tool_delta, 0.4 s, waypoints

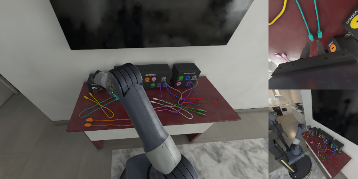R -142 619 548, 31 93 22, -57 0 82, 25. Base. Head -6 46. Camera 676, 0 72 70, 100 0 0

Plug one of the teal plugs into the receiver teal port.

R514493542502500505500 B500500500
